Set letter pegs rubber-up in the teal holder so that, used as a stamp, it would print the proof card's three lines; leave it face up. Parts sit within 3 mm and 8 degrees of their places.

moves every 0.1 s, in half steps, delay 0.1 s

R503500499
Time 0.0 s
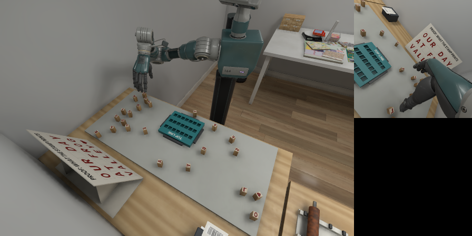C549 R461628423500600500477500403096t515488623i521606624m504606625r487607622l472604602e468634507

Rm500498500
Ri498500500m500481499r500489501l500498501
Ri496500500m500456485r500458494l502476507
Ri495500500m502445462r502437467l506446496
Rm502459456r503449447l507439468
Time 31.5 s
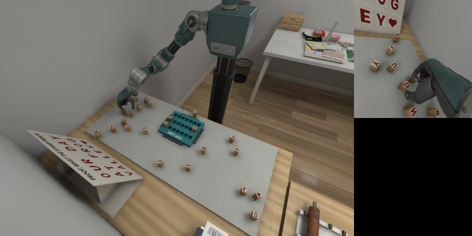C549 R424671422501600500401501488027t515518625i515576625m506544574r490540566l479539560e473644502

hold
hold
R503510499500502500500t500503500i500497500
R503524499500504500500t500506500i500495500
R504534501i500495500
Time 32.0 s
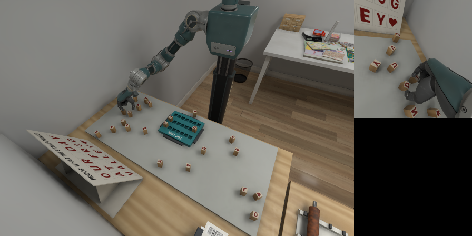C549 R424673421501600500401501489025t515519625i515575625m506544574r490540566l479539560e473644502

R503532502t500505500i500495500
R503524502499502502500t500505500i500495500
R502514501i500495500
Rt500505500i500494500
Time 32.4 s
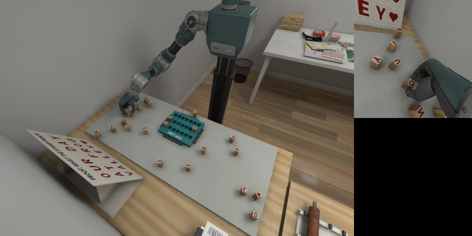C549 R424679422500600500400500490015t515526625i515569626m506543574r490540566l479539560e475646502

R503500499t500505500i500494500
Rt500505500i501494500
Rt500505500i501494500
Rt500502499i500497499
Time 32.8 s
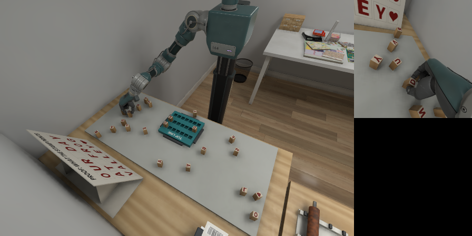C549 R424679422500600500400500491008t515530625i515563626m506544574r490540566l479539560e476646502

R503496499500498500500t500506498i500494498m500500499r500500499l500500499
R508484498500494500500t501511496i502490496m500500497r500500497l501500497
R516466494500488500500t501513496i502489496
R541446481500468500500m500500497r500500497
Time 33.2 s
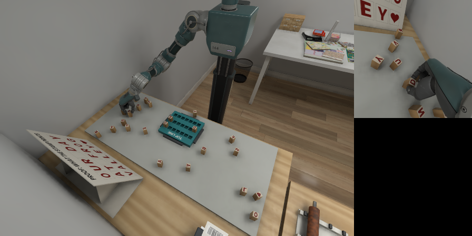C549 R425677421500600500401500488006t515531624i516561625m506544572r490540564l479539558e475646502

R567434467500444500500i501489497m500500497r500500497l501500498
R593432456502420501500m500500497l501500498e470468524
R611440448500404500500m500500497r500500497l500500498
R621458443500396500500t501511497m500500497l500500498
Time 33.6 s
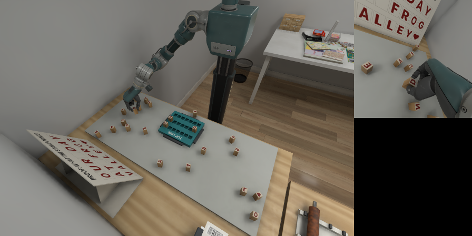C549 R439664414499600500415500447006t515532624i515562625m507544569r490540561l479539555e471642505

R625480441501392498500m500500497r500501497l500500498
R624492438499392497500
R623498440499392497500m500500497r500501498l500501498
R623500440498392499500
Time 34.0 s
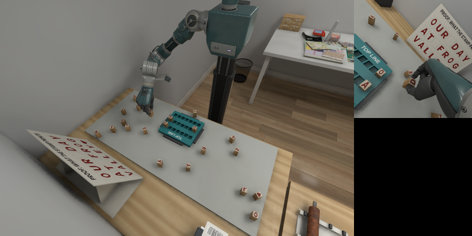C549 R464661401500600501475501403006t515531624i515561625m507544565r490541558l479539553e466637504

R623502440498392499500
R622512439498394499500m500501499r499501499l500501499
R618524441499398497500
R603536448499410497500
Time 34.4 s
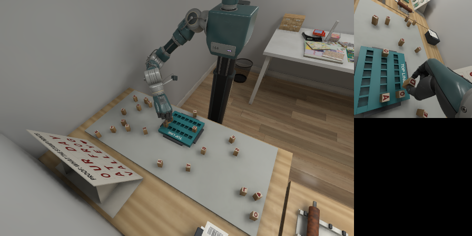C549 R488662389499600501549501413006t515531624i515561625m507545563r490541556l478541551e465636488

R585542458498426499500r500502499l500501500
R555538474498452499500
R529526488498476499500
R511512498498492499500
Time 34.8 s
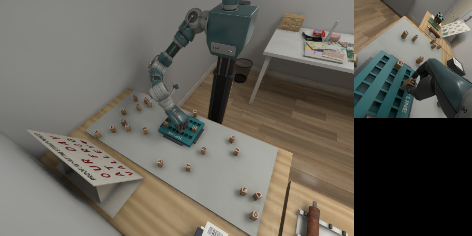C549 R503670381500600500582501443007t515531624i515561625m507545563r490543556l478542551e469638471

hold
hold
R503500499
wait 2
R503502499499498497500
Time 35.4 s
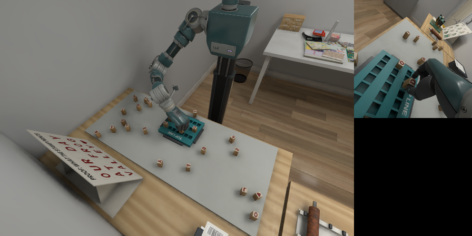C549 R503671381500600500583500445007t515531624i515561625m507545563r490543556l478542551e470638470

R499504497498498489500
R497508498498498489500
R498510499
R502510501499500497500
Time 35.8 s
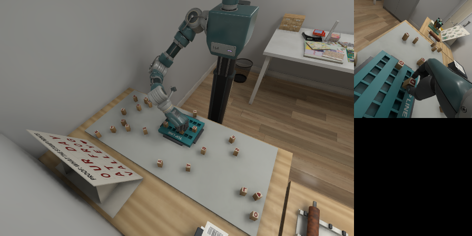C549 R503672380505600499584495446007t515531624i515561625m507545563r490543556l478542551e471639471

R504510501
R502510501500500500500
R502510501
R503498499
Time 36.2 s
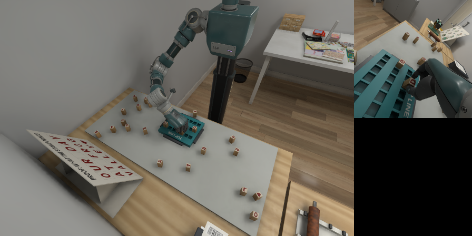C549 R503674380507600498584493446007t515531624i515561625m507545563r490543556l478542551e471640471

hold
hold
R503500502
hold
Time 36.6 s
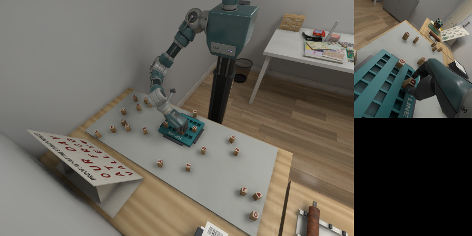C549 R503674380507600499584494446007t515531624i515561625m507545563r490543556l478542551e471640471

hold
hold
R503496499
R503492499
R503492502497500501500
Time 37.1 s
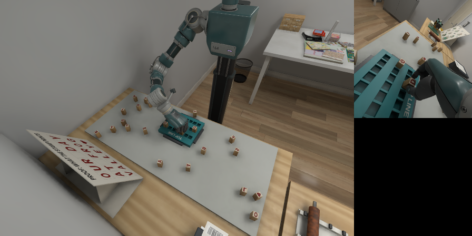C549 R503674380507600499584494446007t515531624i515561625m507545563r490543556l478542551e471640471

R503496502494500498500
R502504504
R502508501
R502510501
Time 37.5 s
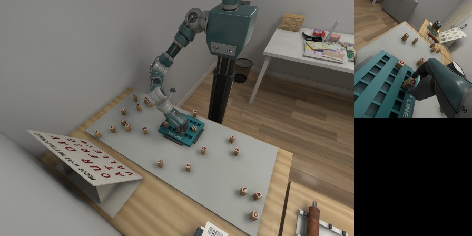C549 R503674380507600496584492446007t515531624i515561625m507545563r490543556l478542551e471640472

R503512499
R503498499
hold
hold
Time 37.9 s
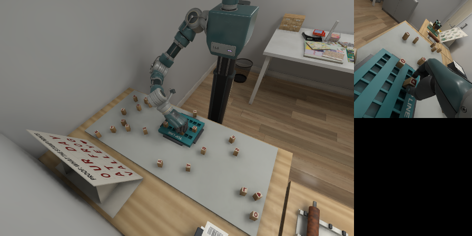C549 R503675380508600496584492446006t515531624i515561625m507545563r490543556l478542551e472640472

hold
hold
hold
R502500501501500503500
R504502501505498508500
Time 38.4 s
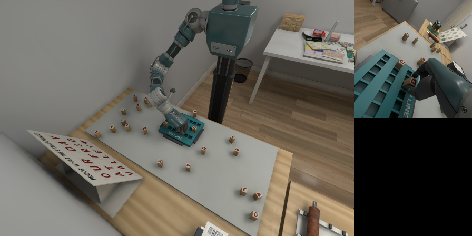C549 R503674380507600496584492446006t515532624i515561625m507545563r490543556l478542551e471640472

R504506501505498510500
R504508498
R503510499
R503510502502500501500
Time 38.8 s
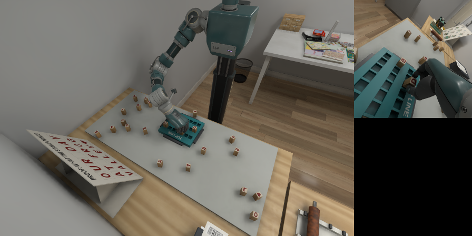C549 R503675380502600499584497446006t515532624i515561625m507545563r490543556l478542551e471640471

R503510502
R503510499
R503510499
R503510502
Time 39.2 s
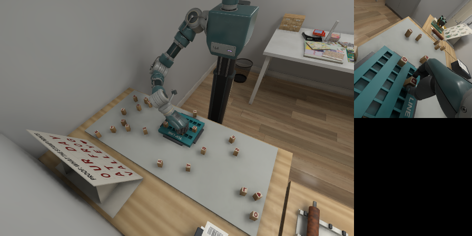C549 R503677380502600499584498446006t515532624i515561625m507545563r490543556l478542551e472640471

R503508502
hold
hold
Rt501506498i501494498
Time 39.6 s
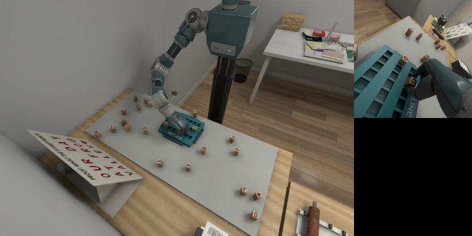C549 R503679380502600499584498446006t515531624i515561625m507545563r490543556l478542551e472640471

R502500501t500501500i500499500
Rt500499500i500501500
Rt500499500i500502500
Rt500499500i500502500
